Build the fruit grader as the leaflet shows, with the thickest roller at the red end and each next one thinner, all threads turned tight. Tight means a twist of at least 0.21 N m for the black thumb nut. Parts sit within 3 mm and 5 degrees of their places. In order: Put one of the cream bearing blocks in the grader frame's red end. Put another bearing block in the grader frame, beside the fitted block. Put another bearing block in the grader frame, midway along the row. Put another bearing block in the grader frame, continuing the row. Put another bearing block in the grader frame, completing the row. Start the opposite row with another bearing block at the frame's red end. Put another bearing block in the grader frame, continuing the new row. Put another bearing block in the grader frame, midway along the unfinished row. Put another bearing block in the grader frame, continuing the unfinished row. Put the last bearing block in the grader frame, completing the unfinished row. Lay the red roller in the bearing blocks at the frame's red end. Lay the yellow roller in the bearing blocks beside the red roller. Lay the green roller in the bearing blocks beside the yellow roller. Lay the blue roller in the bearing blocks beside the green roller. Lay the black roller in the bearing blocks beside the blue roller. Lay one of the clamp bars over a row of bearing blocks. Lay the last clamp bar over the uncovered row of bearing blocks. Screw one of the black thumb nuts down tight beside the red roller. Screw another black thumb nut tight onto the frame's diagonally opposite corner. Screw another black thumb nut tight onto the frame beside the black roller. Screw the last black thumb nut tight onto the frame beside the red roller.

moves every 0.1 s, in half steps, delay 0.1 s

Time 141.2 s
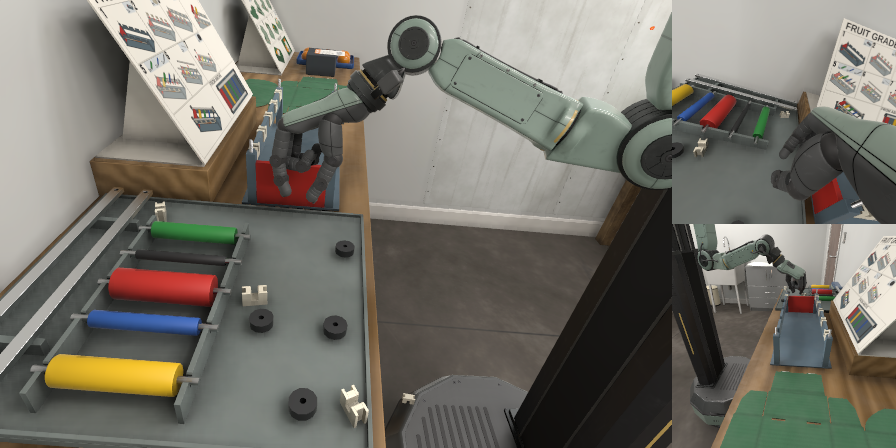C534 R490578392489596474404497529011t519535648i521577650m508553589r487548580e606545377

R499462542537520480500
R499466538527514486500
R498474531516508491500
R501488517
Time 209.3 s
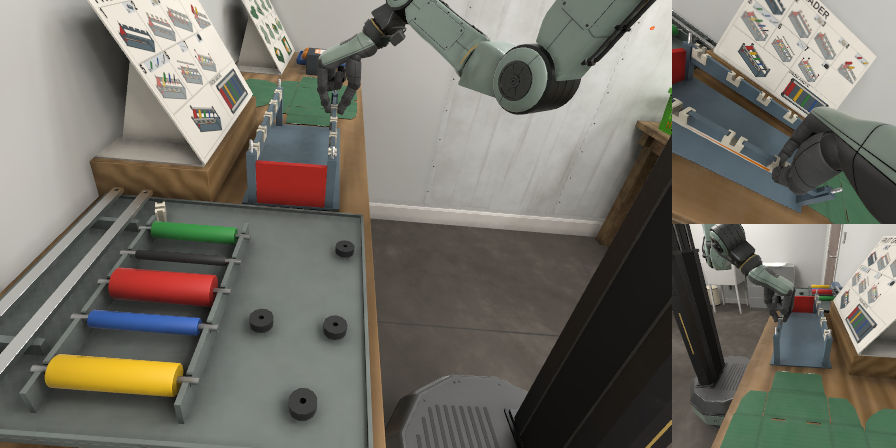C534 R502576486496600500401496510001t520541648i522567650m508554576r486551568e578537415

hold
hold
R500500500
hold
hold
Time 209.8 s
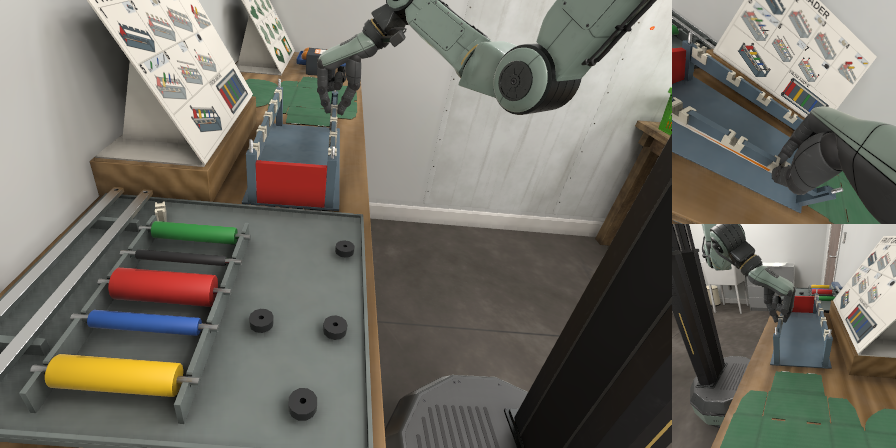C534 R502576486496600500401496510001t520541648i522567650m508554576r486551568e578537415

hold
Rt502510497i501492497
Rt501504499i501497499
Rt500499500i500501500
hold
Rt500499500
Rt500499500i499501500
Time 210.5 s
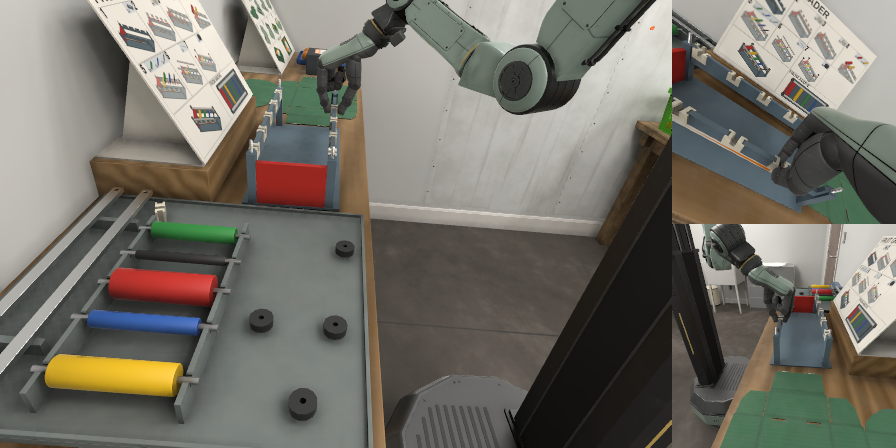C534 R502576486496600500401496510003t519539649i522569650m508554576r486551568e578537415

Rt500497500i499503500
Rt501494500i499509500m500500502r500499503
Rt500495500m500496505r500499506
Rt500498500i499505500m500500506r500499506
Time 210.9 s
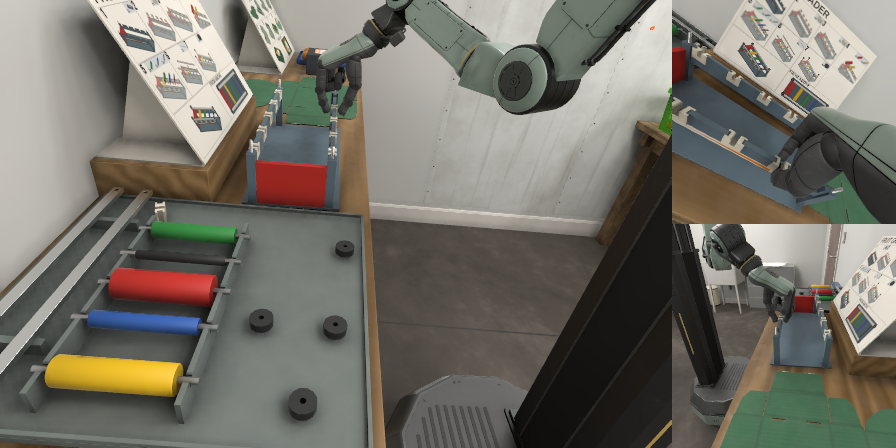C534 R502576486496600500401496510010t520535649i521574650m508554577r486551569e578537415

R500498500t500501500m500498507r500499507
R500484500m500501508r500499506
R499462498500498500500r500499505
R490438487501494502500m500501504
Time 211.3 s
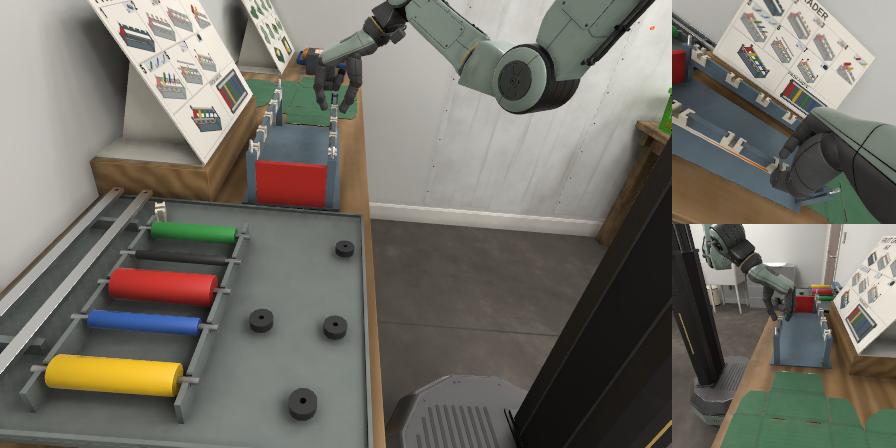C534 R502574486496600500401496510011t520535649i520578650m508552586r486549578e578536415

R477424471503492501500m500500502r500499501
R456440443503488503500
R436466417504484505500
R427486403504480505500
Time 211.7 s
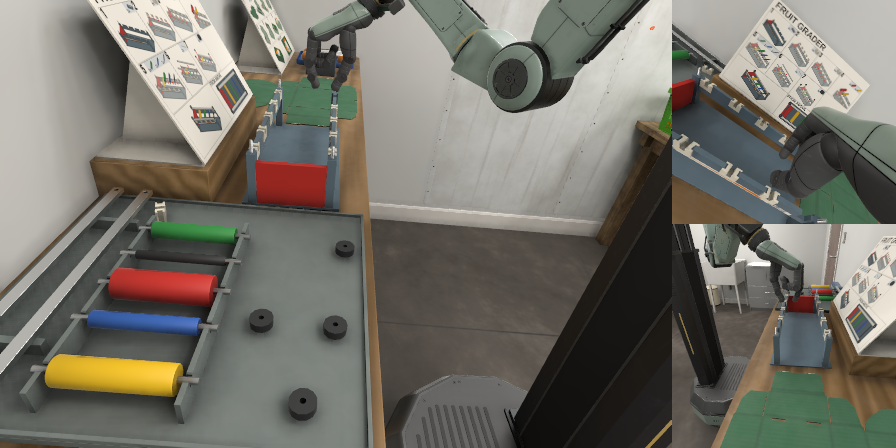C534 R495560476494600502400494502011t520535649i520578650m508552589r486548580e575536415

R424494400504478505500
R424498400505478507500
R426500399503476507500
R426500399503476507500
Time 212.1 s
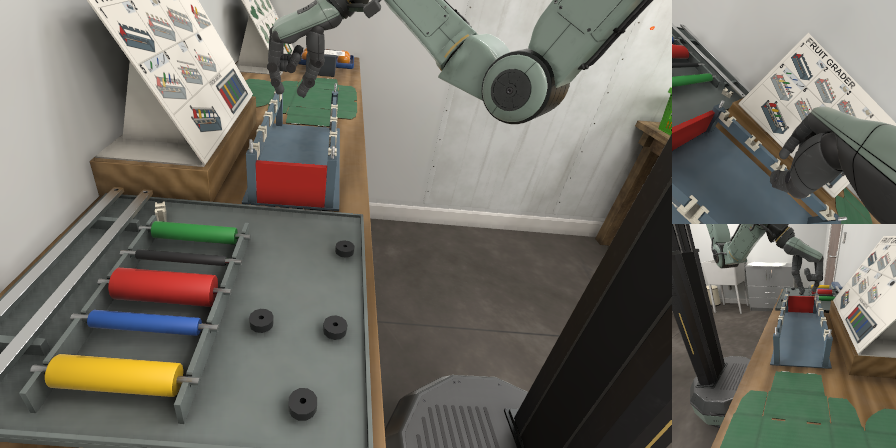C534 R478559454489599506402490486011t520535649i520578650m508552589r486548580e571537407

R425500402506476508500
R424500400506474508500
R424500400506474508500
R425498402506476508500
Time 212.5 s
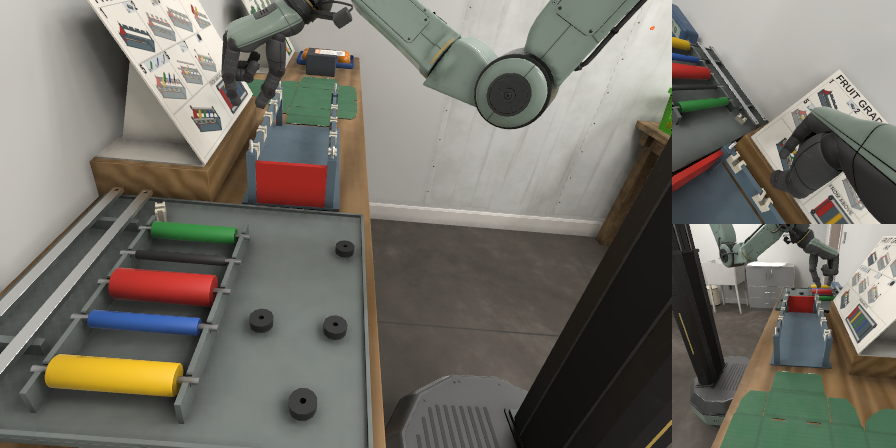C534 R461559432484598507407487466011t520535649i520578650m508552589r486548580e566537401

R425500402505478507500
R424500400503478507500
R425504402503480507500
R431526410503482507500
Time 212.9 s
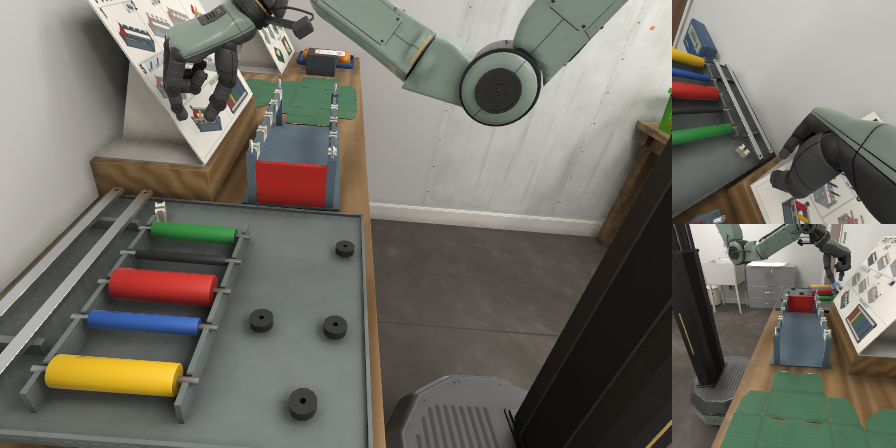C534 R444559410478597508414485451011t520535649i520578650m508552589r486548580e557535396

R441554423502484506500
R464576452502490504500
R485586480502496504500
R496578495
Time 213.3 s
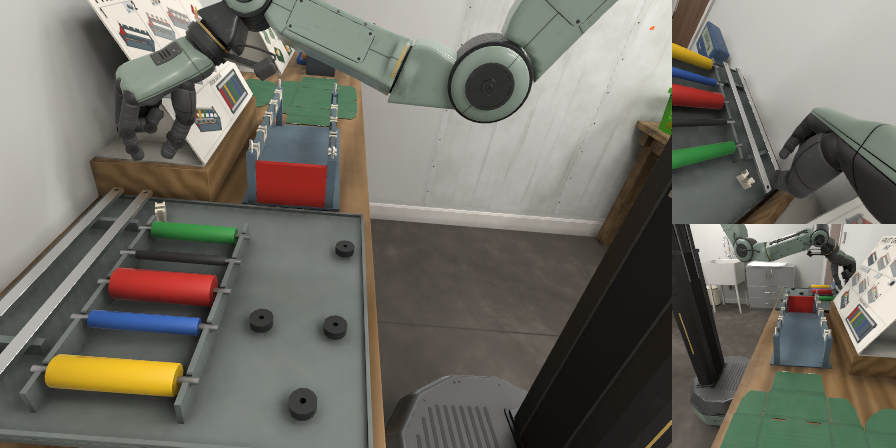C534 R433571396475597508420484442011t520535649i520578650m508552589r486548580e551532392

R500558500499500503500
R503534503
hold
hold
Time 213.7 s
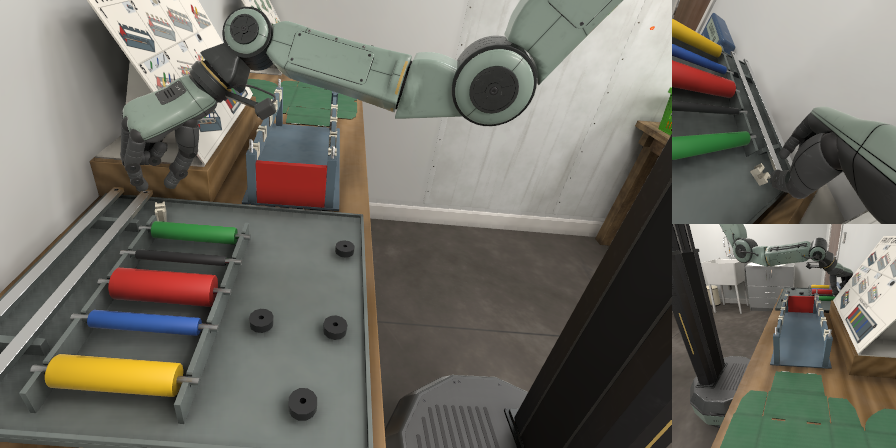C534 R433582396474596508420483442011t520535649i520578650m508552589r486548580e552533391

R500500500
R500502500i500499500
R500514500
R498530501
R498540501t500501500
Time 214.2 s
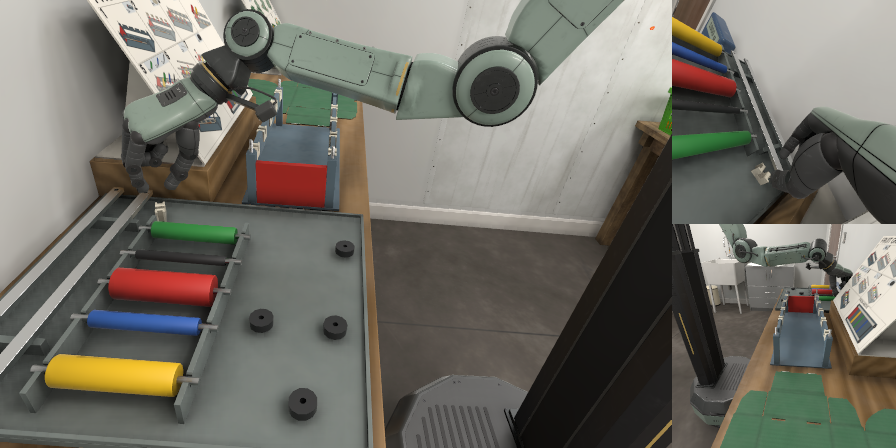C534 R433583396474596508420483442011t520535649i521577650m508552589r486548580e552533391

R500540500500502500500
R500536500
R500532500
R500518500
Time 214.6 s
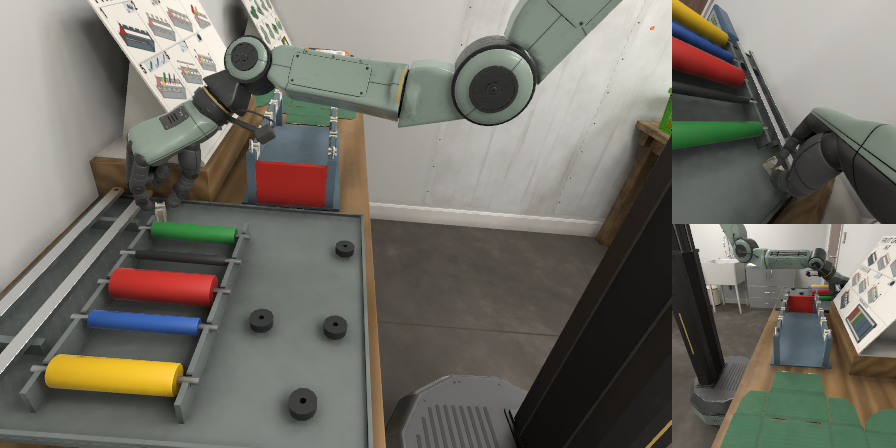C534 R433592396474596508420483443010t520536649i521577650m508552589r486548580e552533391

R502506499
hold
hold
Rt500501500i500497500
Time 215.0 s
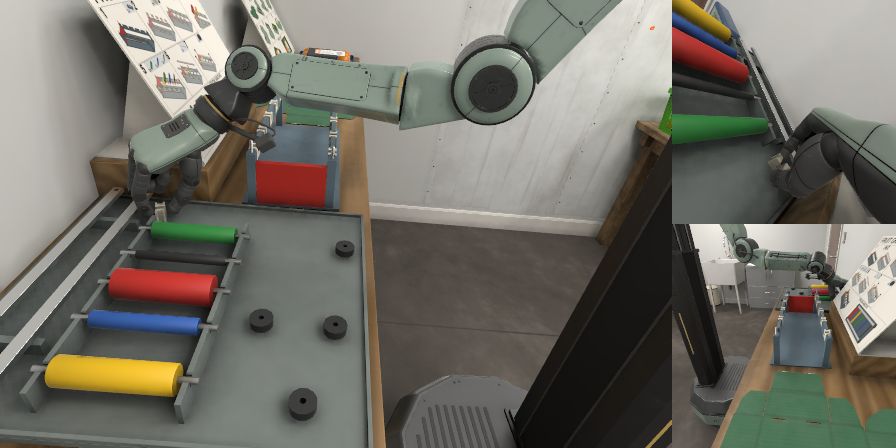C534 R433594396474596508420483443009t519536648i521577650m508552589r486548580e552533392

Rt500504500i501494500
Ri501494500
Rt500504500i501494500
Rt500504500i500494500
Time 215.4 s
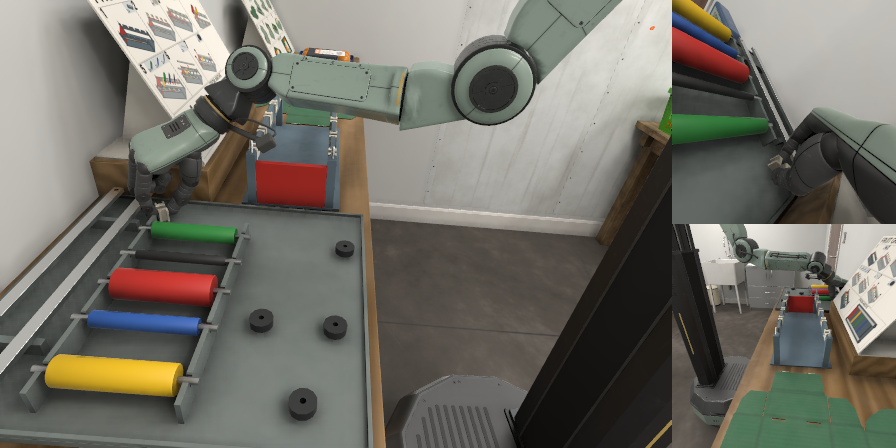C534 R433594396474596508420483443003t519539649i521571651m508552589r486548580e552533391

Rt500501500i500497499
Rt501506498i501493497m500500498r500500498
Rt502511496i502489495m500500496r500500496
R500498500t502513496i502488496
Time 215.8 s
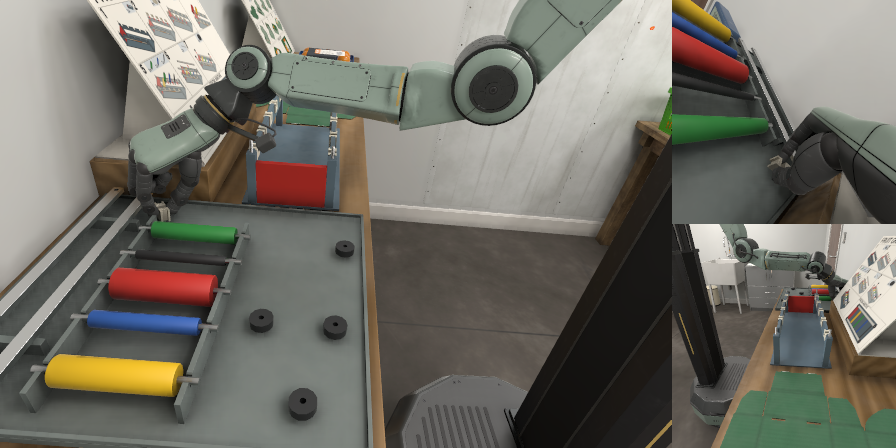C534 R433594396474596508420483443001t519540649i522568650m508552588r486548578e552533391

R500480500t501510497i501491497m500500496r500500496
R500456500m500500496r500500497
R500426500500504500500t501510497m500500496r500500497
R500402500500508500500t502511497i502490497m500500496r500501497
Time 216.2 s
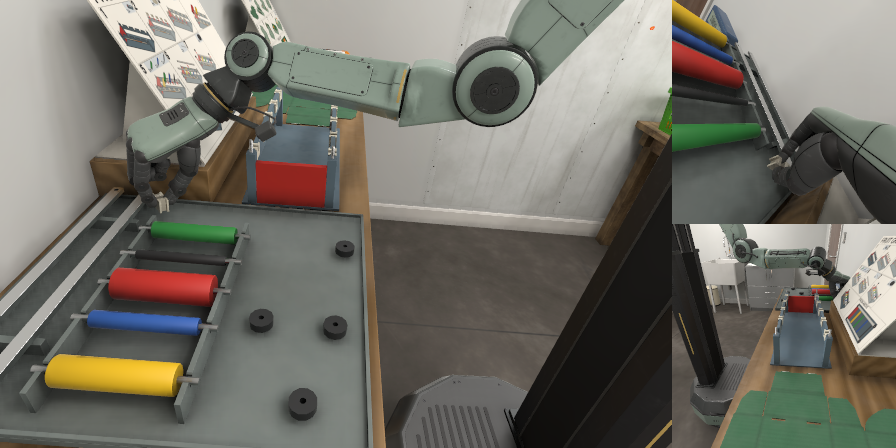C534 R433588396474596508420483443000t519541648i522568650m508552583r486548574e553533391

R502384504500510500500t502512497i502489497m500500496r500501497
R507376510499512498500m500500496r500501497
R525398542499516498500m500501497r500501497
R546430576501518497500m500501498
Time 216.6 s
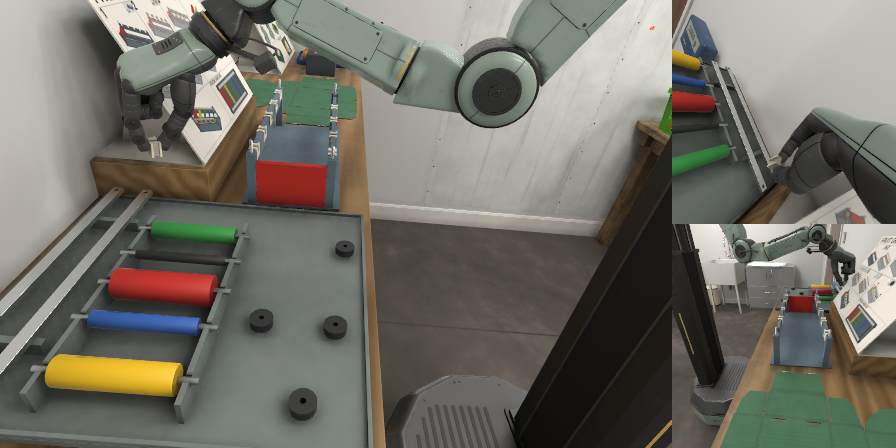C534 R434562398474596510415483450000t519541648i522568650m508552578r486550570e553533391

R562468597501518497500
R568496608499518498500m500501499r500502499
R570510611498520496500
R571512613500520496500
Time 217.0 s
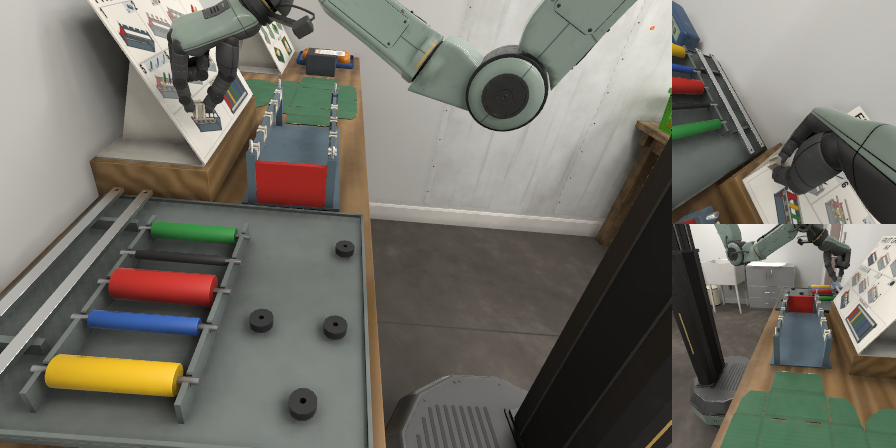C534 R448557420477596514409483463001t519541648i522568650m508554576r486551568e560536395

R570512611501520497500
R572514611501522497500
R573512612503522497500
R573514612503522497500
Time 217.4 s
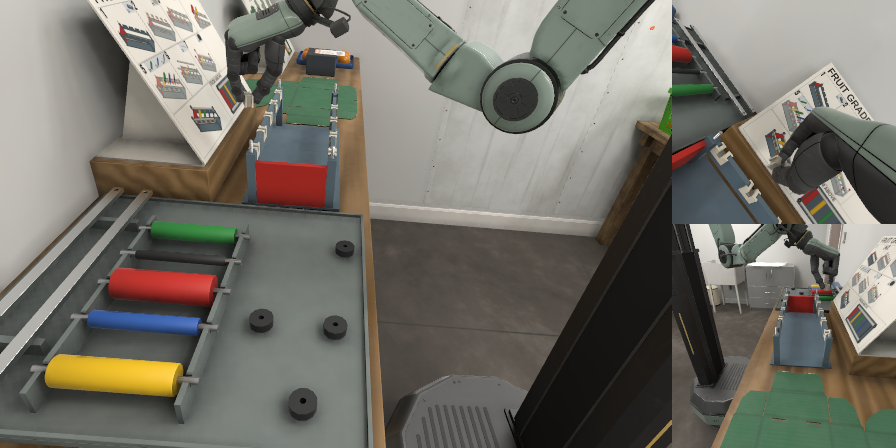C534 R464559444480597517404485477001t519541648i522568650m508554576r486552567e568538400

R570512611501520497500
R570512611501520497500
R571512613501520497500
R570512611501518497500
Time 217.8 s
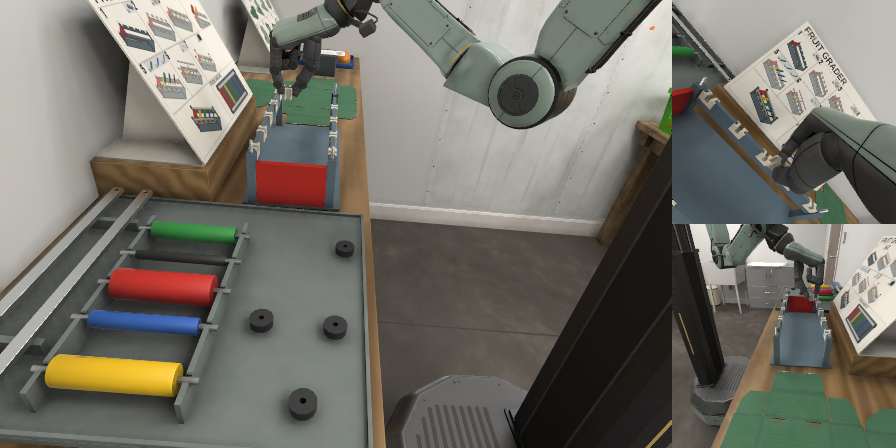C534 R480562469485597520401486492001t519541648i522568650m508554576r486552567e573538405

R569512609501516497500
R569512609504516498500
R563512601504512498500
R556514585501510497500
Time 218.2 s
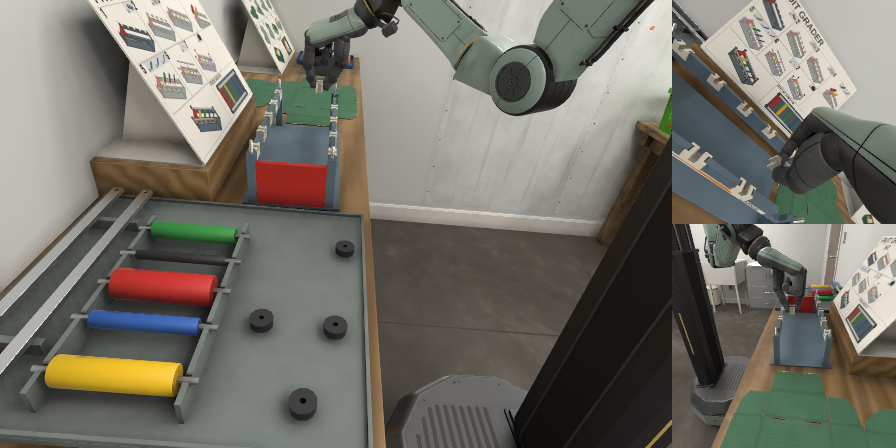C534 R495564493488597522401486504001t519541648i522568650m508554576r486552567e576537414

R540520563
R526526539502504499500
R512518519
hold
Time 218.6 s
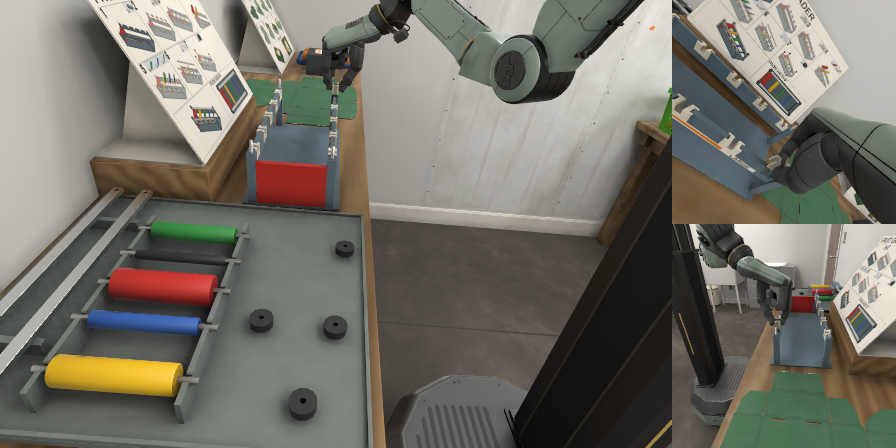C534 R503569506489597522401487508001t519541648i522568650m508554576r486552567e578534420

hold
hold
R500500500
R498500501499500498500
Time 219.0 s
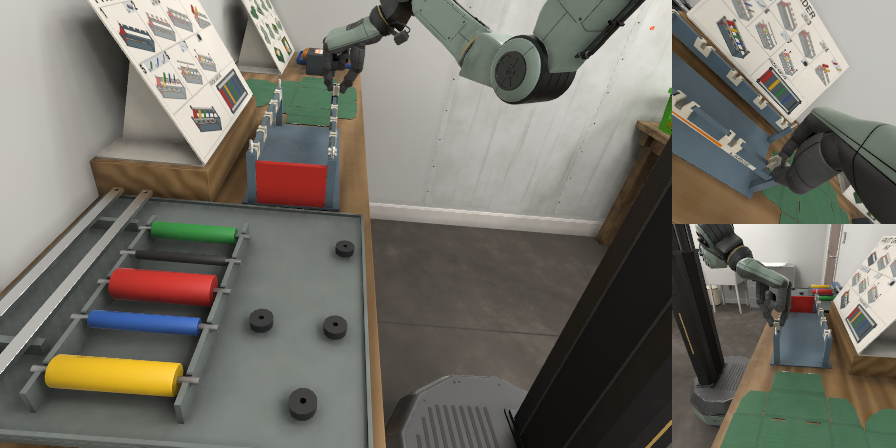C534 R503569506489597523401487508001t519541648i522568650m508554576r486552567e578534420

R496502502498502496500
R494504501498504496500
R496506500
R500508500
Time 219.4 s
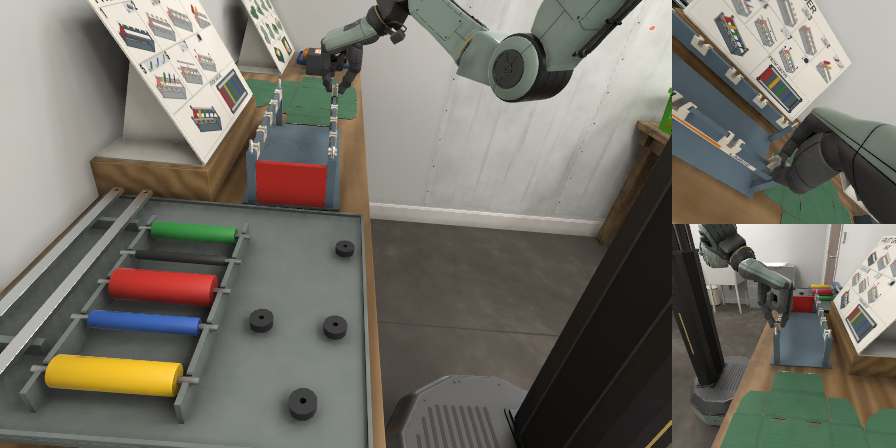C534 R503570506492597522401490510001t519541648i522568650m508554576r486552567e577534421

R502510499
R502510499
R500514500
R499516498
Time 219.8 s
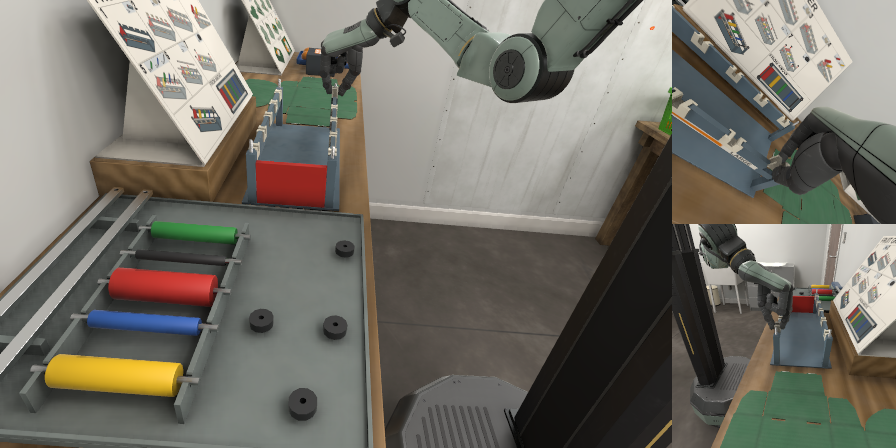C534 R503571506492597522401489510001t519541648i522568650m508554576r486552567e577534420

R499512498
R500508500
R500508500
R500510500
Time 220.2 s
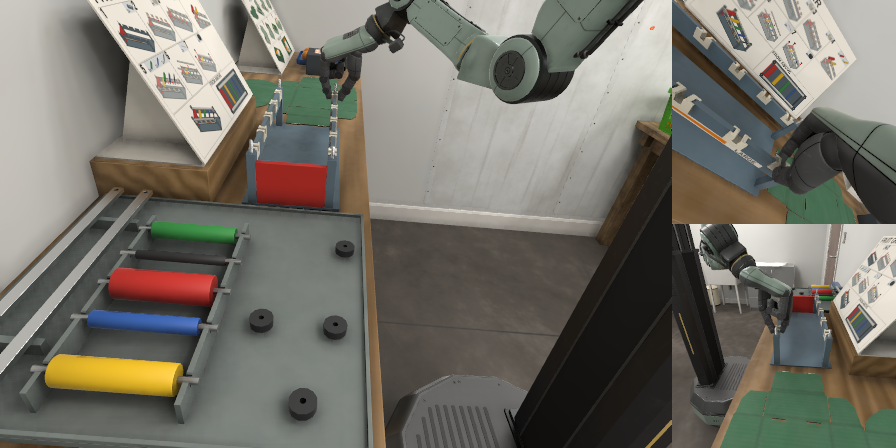C534 R503574506492597522401490510001t519541648i522568650m508554576r486552567e578534420

R499512498
R499508498
hold
hold
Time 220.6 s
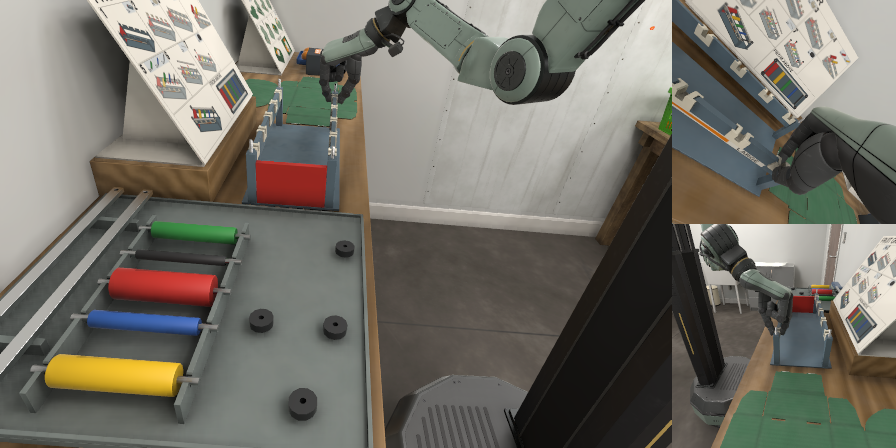C534 R503576506492597522401489510001t519541648i522568650m508554576r486552567e578534420

Rt502507498i501494498
Rt500501500i500499500
Rt500499500i500501500
hold
Rt500499500i500501500
R500502500i500501500
Rt501496500i500505500
Rt501491500i498511499m500498504r500498505
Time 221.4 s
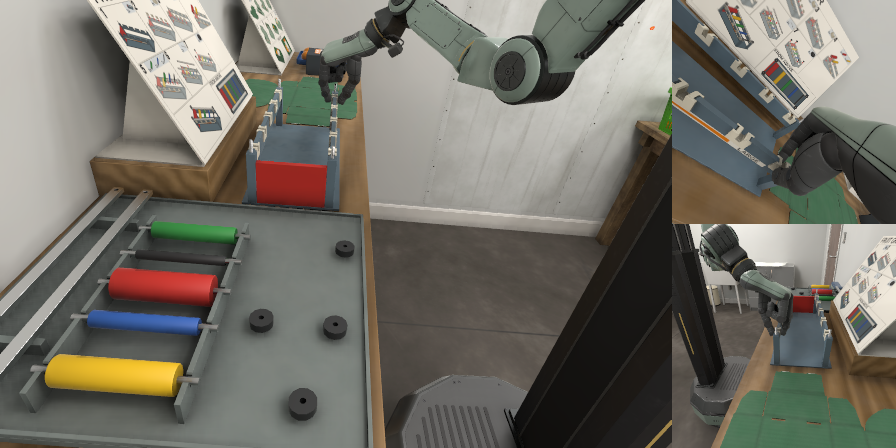C534 R503576506492597522401490510004t519539649i522570651m508554576r486552567e578534420

Rt501488499i498512499m500499504r500497508
Rt500489500i498512500m500499509r500497508
Rt500490500i499510500m500500505r500499506
Rt500492500i499509500r500500504
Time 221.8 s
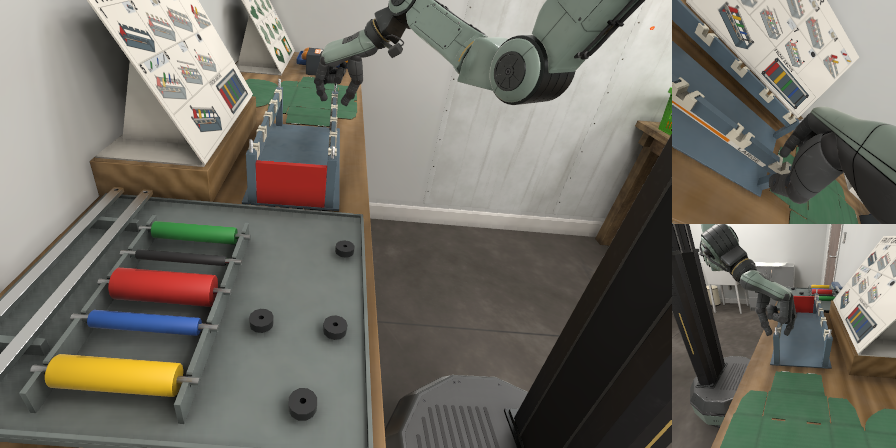C534 R503576506492597522401490510021t520527648i520583650m508553581r486549575e578534420

Rt500495500m500500503r500500503
Rt500498500i500503500m500500505
hold
hold
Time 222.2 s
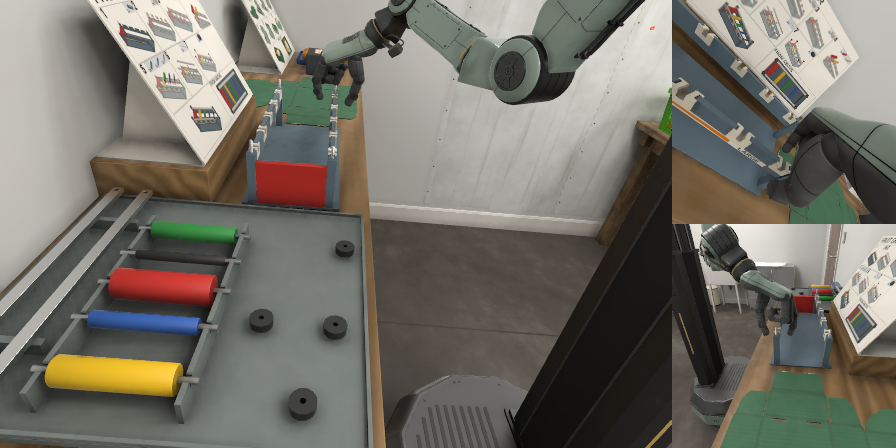C534 R503576506492597522401490510033t519520648i519591650m508552587r486549579e578534420

R500490500
R499468498
R495452483500504500500m500500501
R484444453498510501500
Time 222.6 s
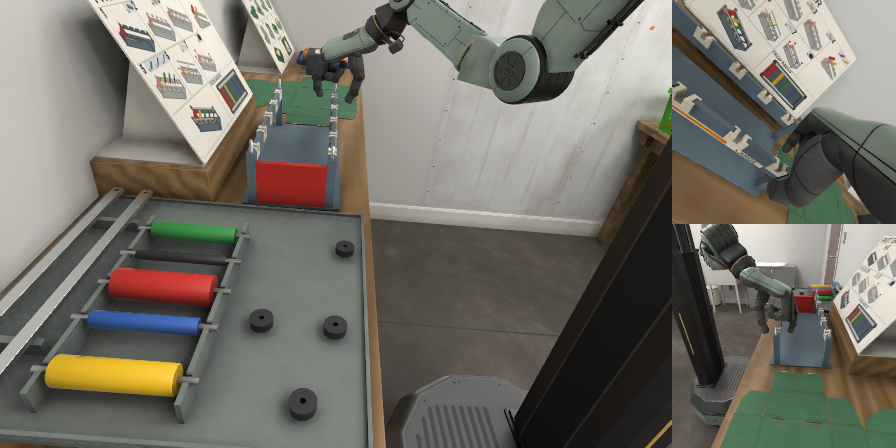C534 R503573506492597522401489510033t519520648i519592650m508553589r486548579e578534420

R474454420494516502500
R465474393493522503500
R460490378493526503500
R459498376492530506500
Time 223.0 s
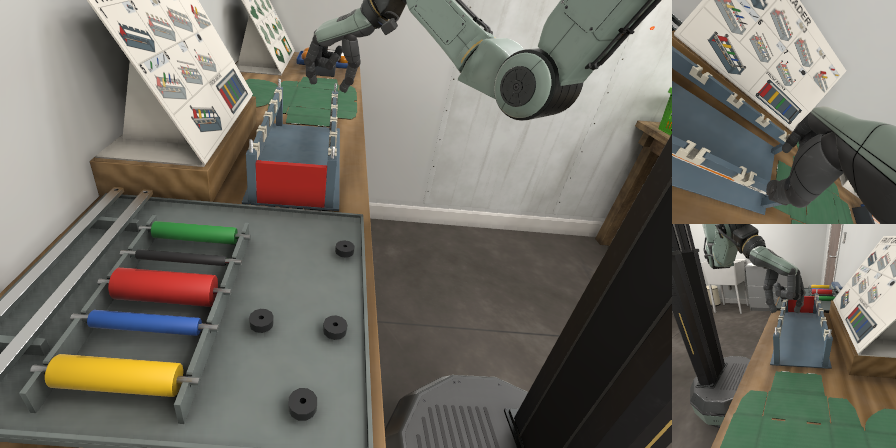C534 R497564490493598520403488522033t519520648i519592650m508553590r486549579e578538409

R460500378492532506500
R461500380490532507500
R461498384490534507500
R463498390490534507500
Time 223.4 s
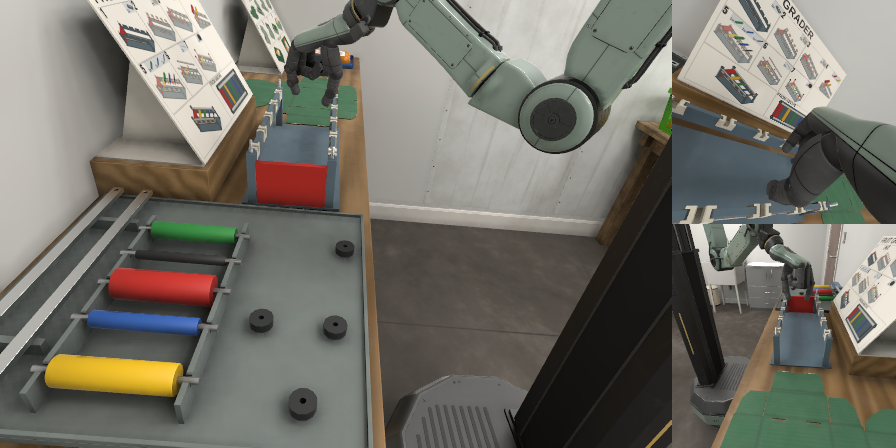C534 R488563462493598516412486546033t519520648i520592650m508553590r486549579e583543393

R465498393490534507500
R465500393490534507500
R465500393490534507500
R465500393490534507500
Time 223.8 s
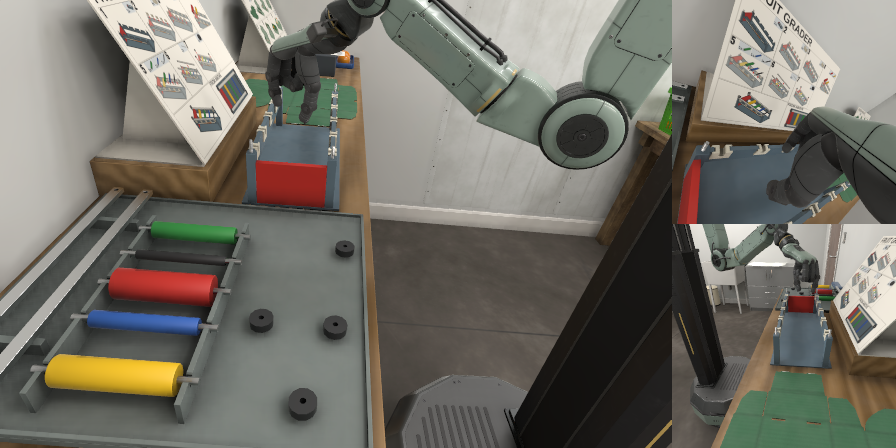C534 R480563438491599511428486568033t519520648i520592650m508553590r486549579e584544385

R463498390490534507500
R461498386488536507500
R462498381488538507500
R460498378489538505500
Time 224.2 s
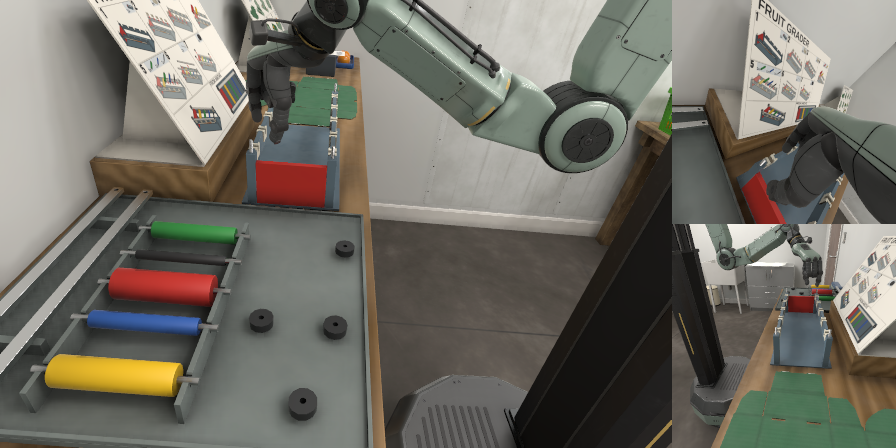C534 R472562413488599507450488586033t519520648i520592650m508553590r486549579e578543380

R457500377489536505500
R457500377487534506500
R459498376489532505500
R460498378491530504500
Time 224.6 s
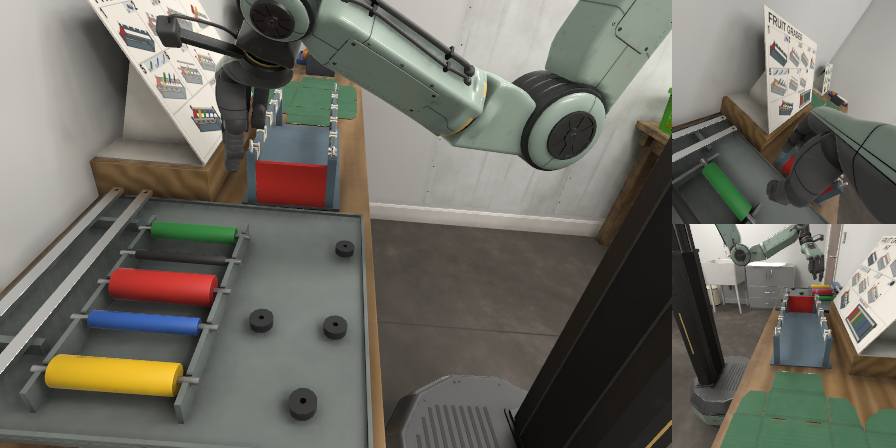C534 R463562386484599504477492597033t519520648i520592650m508553590r486549579e563538372

R460498378491526504500
R461504386490522502500
R467516399492518501500
R475530428494510502500
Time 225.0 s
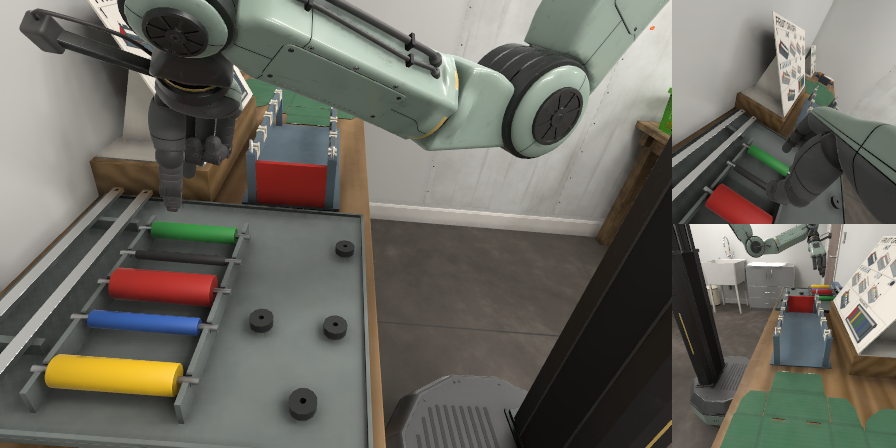C534 R455562359481598502498497600033t519520648i520592650m508553590r486549579e548529358

R488540462
R497536488496500500500
R500518500
R499504503
